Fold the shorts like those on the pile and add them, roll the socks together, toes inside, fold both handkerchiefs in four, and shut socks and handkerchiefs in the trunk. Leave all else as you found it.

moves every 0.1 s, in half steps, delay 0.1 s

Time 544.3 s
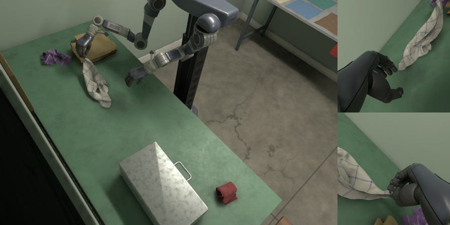C553 R386772557482594471452466419000t516550620i523555624m503556624r487552622l472554610e475763594 L467767502479598496595521521039t515480624i521426625m504426625r487426621l473424609e548753561

L432514527501494493500t500495500i500503500m500501500l500501500
L437516526501496493500t500499500i500501500r500501500l500501500
L440516526503496491500t500496500i500503500m500502500
L443518523503494491500t500501500i501500500r500501500l500501500
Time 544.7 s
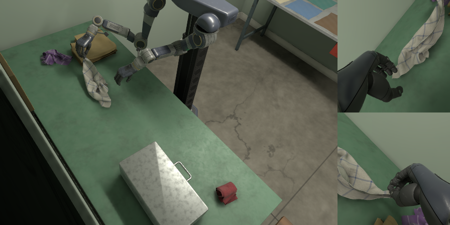C553 R386772557482594470452466419000t516550620i523555624m503556624r487552622l472554610e475763594 L452770508486599497596514525035t515478624i521428625m504427625r487427621l473425609e538747565

L446520523504494493500i500499500
L450522522503496494500t500501500i500499500r500501500l500501500
L453522519501496493500l500501500
L458524518503496491500t500499500r500501500l500501500
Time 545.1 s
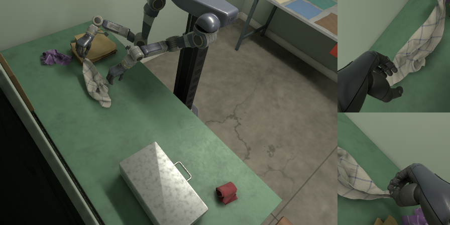C553 R386772557483594470452466419000t516550620i523555624m503556624r487552622l472554610e475763594 L440775513493600498596507529035t515478624i521428625m504428625r487428621l472426609e529741566

L461522518503496491500i500501500m500501500l500501500
L464524518503494491500m499500500r500501500l500501500
L468526517503496494500t500495499i500503500m500501500
L469526515501496496500t500499500i500501500
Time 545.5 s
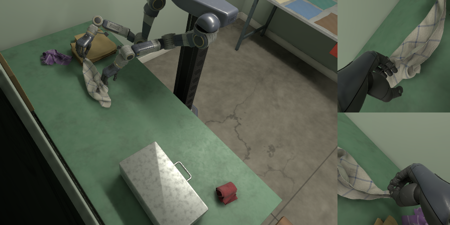C553 R386772557483594470452466419000t516550620i523555624m503556624r487552622l472554610e475763594 L431781517500600500595500532033t515477624i521429625m504429625r487429621l472427609e522736565

L474530517
L478532515500500500500
L485534510t500501500
L489534506
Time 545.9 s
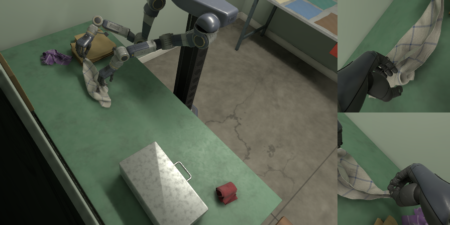C553 R386772557483594470452466419000t516550620i523555624m503556624r487552622l472554610e475763594 L425788520502600501594498533031t515476624i521430625m504429625r487429621l472427609e518735563

L497532503
L503530500
L503528500
L501526501
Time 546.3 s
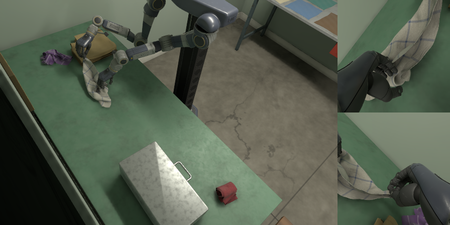C553 R386772557483594470452466419000t516550620i523555624m503556624r487552622l472554610e475763594 L424795521502600501594498533032t515477624i521430625m504430625r487429621l472427609e518737561

L503524500
L503522500
L503512500
L503504500
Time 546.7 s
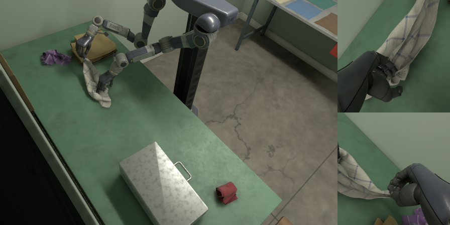C553 R386772557483594470452466419000t516550620i523555624m503556624r487552622l472554610e475763594 L424800521502600501594498533031t515477624i521431625m504430625r487429621l472427609e518738559

hold
hold
Li500498500
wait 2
L503500500
L503502500
L503504500i500499501
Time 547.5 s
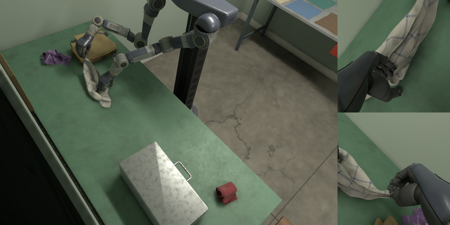C553 R386772557483594470452466419000t516550620i523555624m503556624r487552622l472554610e475763594 L424801521502600501594498533032t515477624i521430625m504430625r487429621l472427609e518738559

hold
L503504500
hold
hold
hold
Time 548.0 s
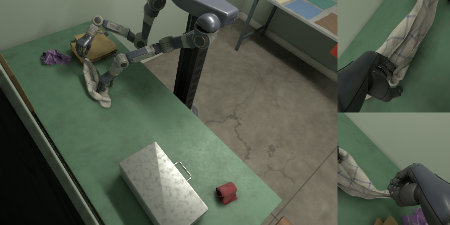C553 R386772557483594470452466419000t516550620i523555624m503556624r487552622l472554610e475763594 L424801521501600501594499533031t515477624i521430625m504430625r487429621l472427609e518738559

Li500497500
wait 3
Lt500498500i500499500r500506500l500506500
Lt501492499i500503500m500502500
L503504500t500498500i500500501m500501500
Lt500493499i500503500m500502500r500502500l500502500
Lt499501500i500499500m499500500
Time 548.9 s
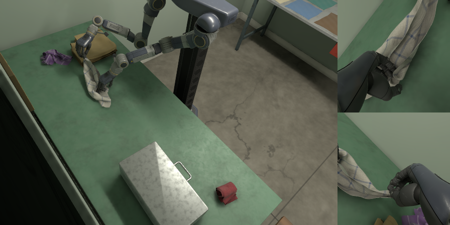C553 R386772557483594470452466419000t516550620i523555624m503556624r487552622l472554610e475763594 L423801521501600501594499533026t516472624i521432625m504431625r487434621l472432609e518738559

L503506500t500495499i500502500m500502500r500501500l500502500
L501504499t500501500i500502500m500503500l501500500
Lt500500501i500503501m500504501
Lt500497500i500501500m500501500r500502500l500501500
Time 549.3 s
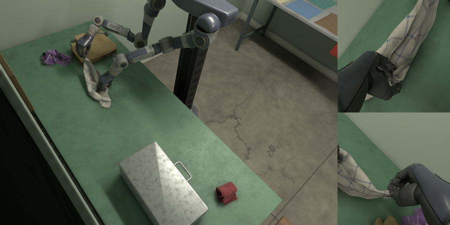C553 R386772557483594470452466419000t516550620i523555624m503556624r487552622l472554610e475763594 L423801521501600501594499533021t515470623i521434625m504433625r487436621l473434609e518738559

Lt501487497i500506499m500503499l500503500
Lt500500499i500501500m500501500r500504500l500504500
L503504500t500498499i500503499m500503499l500504500
Lt499506502i500501501m500502501r500499500l500499500
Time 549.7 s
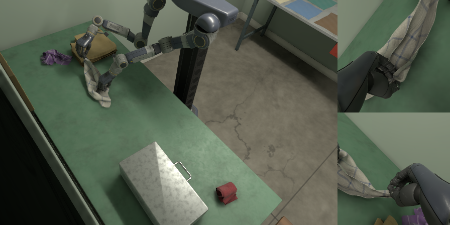C553 R386772557483594470452466419000t516550620i523555624m503556624r487552622l472554610e475763594 L423801521501600501594499533013t515465623i521437625m504436625r487439621l473437609e518738559

L503504500t500499500i500501500m500501500r500501500l500501500
Lt501492498i500504499m500501499
Lt500502501i501499501m500500501r500499500l500498500
Lt500503501i500498501m500500501r500502500l500502500
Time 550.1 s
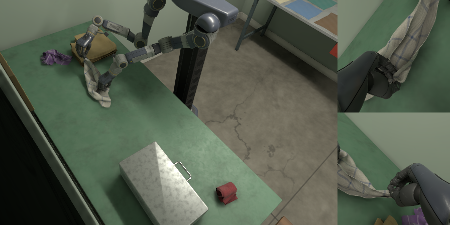C553 R386772557483594470452466419000t516550620i523555624m503556624r487552622l472554610e475763594 L423801520501600501594498533008t516462622i521440624m504438624r487440621l473438609e518738558

L503504500t500497499i500502500m500502500r500503500l500503500
L503506500t501485495i500507498m500505498r500504500l500504500
Lt500502501i500500501m500501500r500498500l500498500
Lt500501501i500499500r500502500l500502500
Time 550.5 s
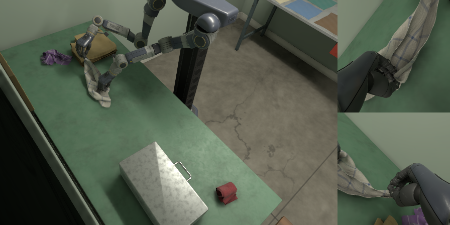C553 R386772557483594470452466419000t516550620i523555624m503556624r487552622l472554610e475763594 L422801520501600501594498533000t516457621i521444624m504441624r487442621l473440609e517738558

Lt501493498i500504499m500502500
L503504500t502479491i500509496m500506498r500504500l500504500
Lt502479490i499511496m500506498
L503504503t502484493r500502500l500502500
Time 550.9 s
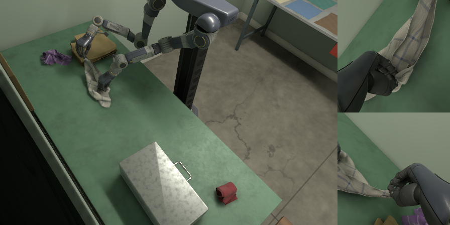C553 R386772557483594470452466419000t516550620i523555624m503556624r487552622l472554610e475763594 L422801520501600501594498533000t516453620i521445623m504444624r487444621l472442610e517738558

L503504503t503488495i499509497
Lt503490495
Lt503491496i500508497r500502500l500502500
Lt503486493i500511496m501505498
Lt504485493
Li499512496
Lt503484492
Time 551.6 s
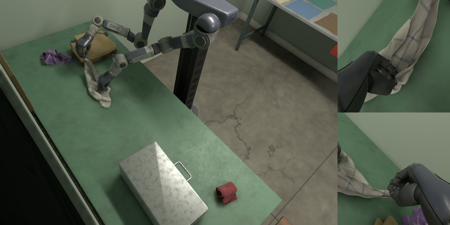C553 R386772557483594470452466419000t516550620i523555624m503556624r487552622l472554610e475763594 L422801521501600501594498533000t515452620i521446624m505446623r487448621l472446610e517738558

Lm500505498r500501500
Li499512495l500501500
Lt504484492
Lm500504499e484470515
Le473450524
hold
Lt504484492i499513495m500504498r500501500
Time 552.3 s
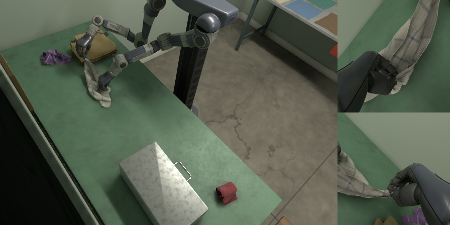C553 R386772557482594470452466419000t516550620i523555624m503556624r487552622l472554610e475763594 L422801520501600501594499534000t514451620i521446624m504448623r487448621l472447610e514732561

hold
Ll500501500
Lt504483492m500504498
Lt501510505i499499501m500498502r500502500l500503500
R504494498 L508496497500500500500t501506504i499502501m500502502r500504500l500504500e507508498
R507492498500498500500 L511488494499502501500t501503503i499503500e514516499
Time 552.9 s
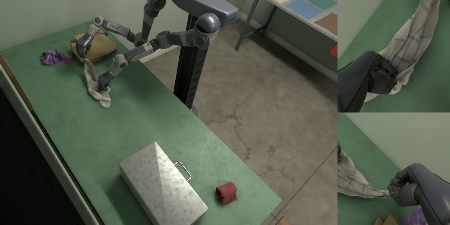C553 R386772557483594470452466419000t516550620i523555624m503556624r487552622l472554610e475763594 L422801520501600501594499533000t514453621i522446625m504448624r487450621l472448610e514731561

R507494498 L508490494t501498501i500505500m500505500
L504494498t501496501i500506499m500505500
Li500507499
Lt502488496i499508497m501504498
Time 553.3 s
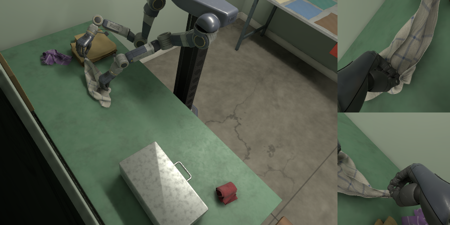C553 R387771557483594470452466419000t516550620i523555624m503556624r487552622l472554610e475763594 L423800520501600500595499533000t514457625i521447626m504450626r487453621l472451610e516733562

Lt503474490i498515494m501508496
Lt504466484i497520491m501510494
hold
hold
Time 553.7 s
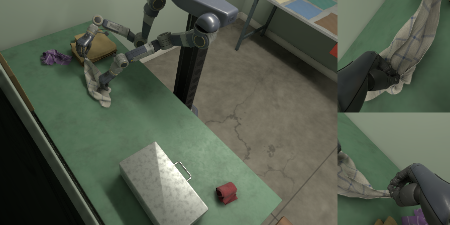C553 R386771557483594470452466419000t516550620i523555624m503556624r487552622l472554610e475763594 L423800520501600500595499533000t513453624i522449626m503452626r487453621l472451610e516733562

hold
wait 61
L507492498
L508484497
L508480497500500503500
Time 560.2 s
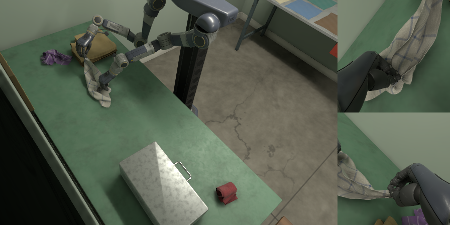C553 R386771557483594470452466419000t516550620i523555624m503556624r487552622l472554610e475763594 L424799520501600500595499533000t513450624i523449626m502453626r487453621l472451610e516733562

L510482498
L511484497499502501500
L508482497
L508482497500500503500
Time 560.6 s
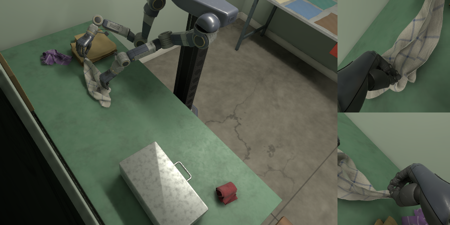C553 R387771557483594470452466419000t516550620i523555624m503556624r487552622l472554610e475763594 L425795519499600500595501532000t513450624i523449626m502453626r487453621l472451610e517733564

L508482497500500503500t502505501i498500500m502497500r500496500l500497500
Lt502506501l501496500
hold
L503498500t501503500l500498500
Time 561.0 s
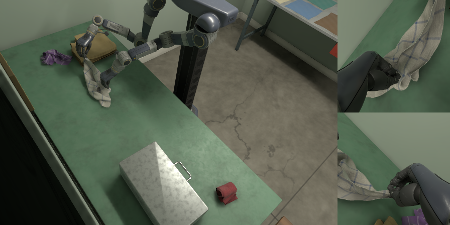C553 R387771557483594470452466419000t516550620i523555624m503556624r487552622l472554610e475763594 L426792518498600499595502532000t514454624i522447626m504451625r487451621l472449609e518733565

Lt501500499i499504498m500500499
Lt501501500i500503499m500499500
Lt501500500
Lt501499499i500503499
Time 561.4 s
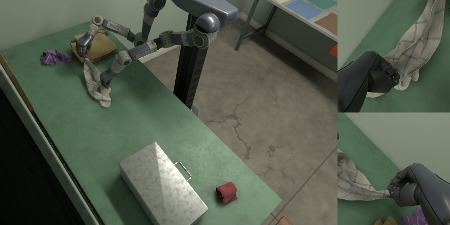C553 R387771557483594470452466419000t516550620i523555624m503556624r487552622l472554610e475763594 L426792518498600499595502532000t514455623i522447626m504451625r487449621l472447609e518733565

hold
Lt500500499m499499500
hold
R501494501 L506494500i500502499m499498501r500499500
R497490506 L513484498500502503500t500504501i500499500m499496501r500497500l500498500
R495486509499500501500 L518476498499502504500t500510501i501491501m499492501r500493500l500495500e517514505
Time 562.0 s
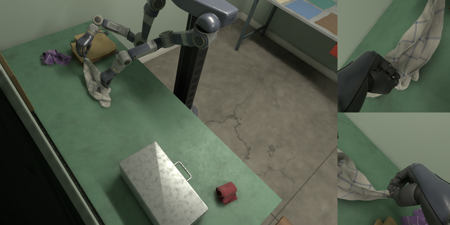C553 R386771557483594470452466419000t516550620i523555624m503556624r487552622l472554610e475763594 L427791518498600499595502531000t514455623i522448626m503450625r487449621l472447609e518733565

R495484509 L521474498499502504500t500511501i501492500m499492501r500493500l500493500e519516504
R495484509499500501500 L521476498t500509500i500492500m501492500r500493500l500493500
R495484509 L520476496500502503500i499497500l500495500
R495486509 L520478496497502503500t501504501i499497500m501496500r500496500l500495500
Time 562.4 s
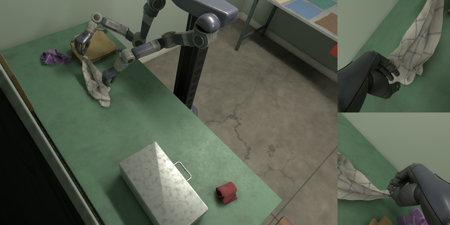C553 R384768559482594469453465419000t516550620i523555624m503556624r487552622l472554610e472762594 L430786518495600499595505530012t514466623i522439626m503440626r487441621l472439609e522735567

R495484509499500501500 L520478496499502504500
R496484510 L523478496499502504500t501503501i500497500m500497500r500496500l500496500
R496486510499500501500 L523478496499502504500i500498500
R496486507 L523478496t500503500i499498499m501497499r500496500l500496500
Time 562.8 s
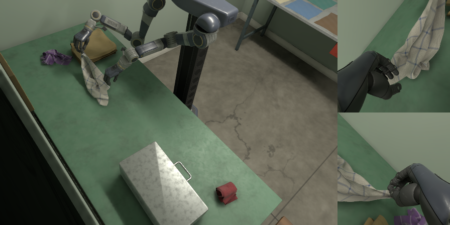C553 R383765561482593469453464420000t516550620i523555624m503556624r487552622l472554610e470761594 L434781517492600498596508528019t515470624i522436626m503437626r487436621l472434609e526736569

R496486507 L522480494500502503500t500502500
R496486507499502501500 L522482494500504503500t500503500i500497500m500497500r500497500l500497500
R496486507 L524482495500504503500
R496486507499500501500 L524482495499502504500t500503500i500497500m500497500r500497500l500497500
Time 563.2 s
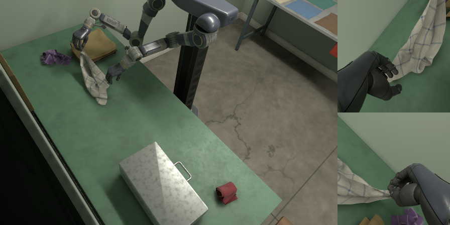C553 R381763562481593468453463420000t516550620i523555624m503556624r487552622l472554610e468760594 L438777516490599498596510526024t515473624i521434625m504433625r487433621l472431609e529737570

R497486509 L524482495497502503500
R499486507 L524482495499504501500t501503500i500497500m500497500r500497500l500497500
R497486506499500501500 L524484495500504503500
R497486506 L524484492500502503500t500503500i500497500m500497500r500498500l500497500
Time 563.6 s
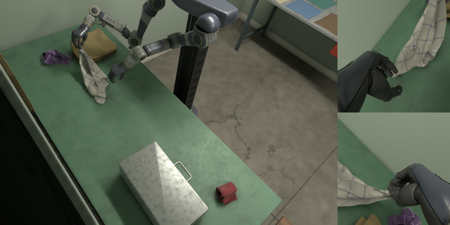C553 R380760564480592467453462420000t516550620i523555624m503556624r487552622l472554610e466759594 L443774515488599497596513524030t515476624i521430625m504430625r487429621l472428609e532738571

R497486506 L527484492500502503500
R497488506 L527486492500504503500t500503500i500497500m500497500r500497500l500497500
R497488506499500501500 L527486492499504504500
R499488507 L527486492t500503500i500497500m500497500r500497500l500498500
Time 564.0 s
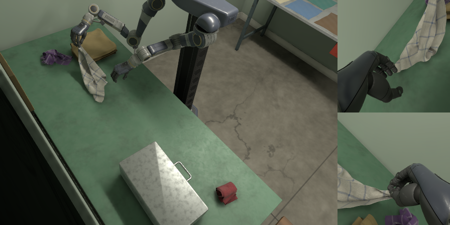C553 R379757565480592467453461421000t516550620i523555624m503556624r487552622l472554610e464758594 L448770513485599497596515522036t515479624i521427625m504427625r487427621l472424610e534740571

R499488507 L527486492500504503500
R497488506 L527486492500504503500t500503500i500497500m500498500r500498500l500497500
R497488506 L528488490500504503500r500498500
R499488504499500501500 L528488490500502503500t500503500i500498500m500497500r500497500l500497500
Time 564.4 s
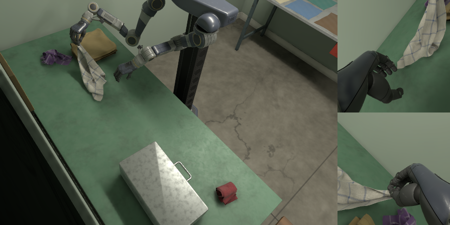C553 R378755567480592466453461421000t516550620i523555624m503556624r487552622l472554610e462757595 L453768511483598497597518519042t515482624i521424625m504424625r487424621l472422610e537742570

R499488504 L529488489499502504500m500498500
R499488507 L531488490499504504500t500503500i500497500m500497500r500497500l501497500
R499488507 L531490490
R500490503499500501500 L524492492499502501500
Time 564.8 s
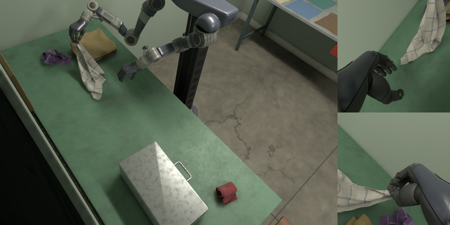C553 R377753568479592466454460421000t516550620i523555624m503556624r487552622l472554610e460757595 L459765509480598497596520517048t515485624i521422625m504421625r487421621l472418610e540744569

hold
hold
R503498500
hold
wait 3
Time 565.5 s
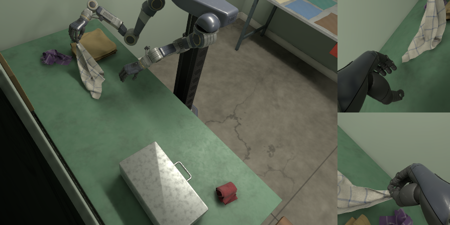C553 R377752568479591465454459421000t516550620i523555624m503556624r487552622l472554610e460756595 L461765508480598496596521516050t515485624i521421625m504421625r487420621l473418610e541745569

hold
R508482494497500500500
R515466487
R518458481497500503500
R518460481497500503500
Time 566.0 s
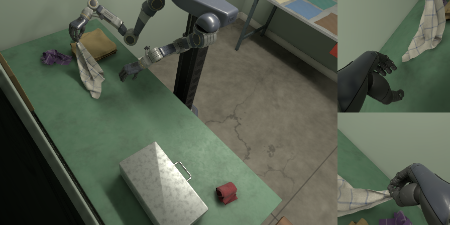C553 R378748567478591464454458422000t516550620i523555624m503556624r487552622l472554610e459756594 L461765508480598496596521516050t515485624i521421625m504421625r487420621l473418610e541745569

R519460482496500502500
R519462482496500502500
R519462479496500502500
R519462479494500503500
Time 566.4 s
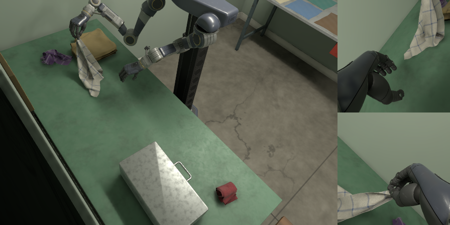C553 R381740562477589461454455423000t516550620i523555624m503556624r487552622l472554610e459755593 L461765508480598496596521516050t515485624i521421625m504421625r487420621l473418610e541745569

R519462479
R521464481496498502500
R521464481496498502500
R519466479496500502500
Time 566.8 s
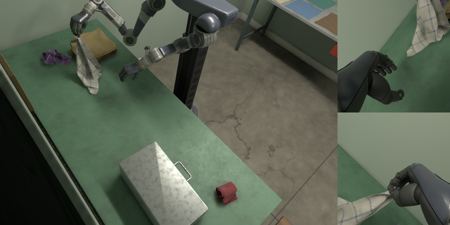C553 R385732558476588458455452424000t516550620i523555624m503556624r487552622l472554610e458755591 L461765508480598496596521516050t515485624i521421625m504421625r487420621l473418610e541745569

R520466478496500502500
R522466479497500503500
R522466479497500503500
R522466477496500502500
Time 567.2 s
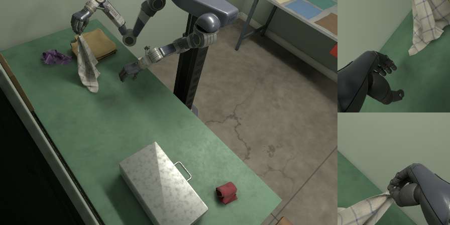C553 R389724553474586456456449426000t516550620i523555624m503556624r487552622l472554610e457754589 L461765508480598496596521516050t515485624i521421625m504421625r487420621l473418610e541745569

R522468477496500502500
R525468476497500503500
R525468476497500503500
R523468475496500502500
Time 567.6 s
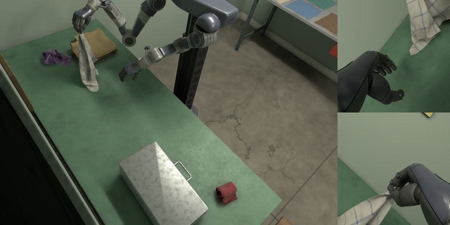C553 R393718548473585454457447427000t516550620i523555624m503556624r487552622l472554610e456753587 L461765508480598496596521516050t515485624i521421625m504421625r487420621l473418610e541745569

R523468475496500502500
R523468475
R526468475497500503500
R526470475
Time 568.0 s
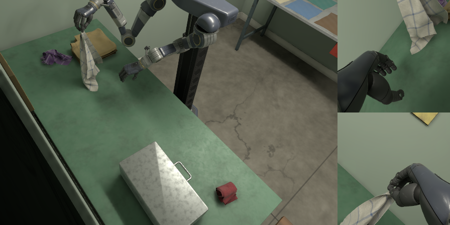C553 R398711542472583452457445428000t516550620i523555624m503556624r487552622l472554610e455751584 L461765508480598496596521516050t515485624i521421625m504421625r487420621l473418610e541745569

R525472474496500502500
R526470472496500502500
R526470472497500503500
R525474476497500503500
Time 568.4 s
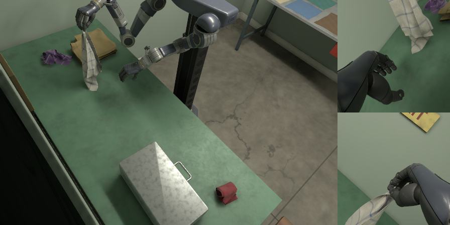C553 R403705537471582450458442430000t516550620i523555624m503556624r487552622l472554610e454749581 L461765508480598496596521516050t515485624i521421625m504421625r487420621l473418610e541745569

R516484485
hold
L503498500
hold
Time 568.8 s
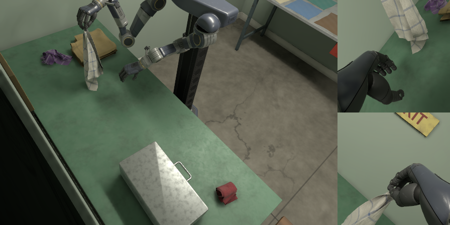C553 R405702534470581449459441430000t516550620i523555624m503556624r487552622l472554610e453748579 L461765508480598496596521516050t515485624i521421625m504421625r487420621l473418610e541745569

hold
hold
R504498498 L504500498
R507498496 L507500496 B500498500
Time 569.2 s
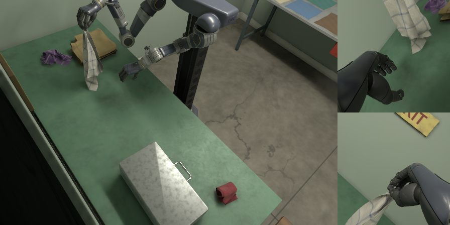C553 R405702534470581449459441430000t516550620i523555624m503556624r487552622l472554610e453748579 L461765508480598496596521516050t515485624i521421625m504421625r487420621l473418610e541745569

R508498491 L508500491 B500496500
R510498490 L510498490 B499494500
R511500488 L510498490 B499492500
R515498487 L512498487 B499490500
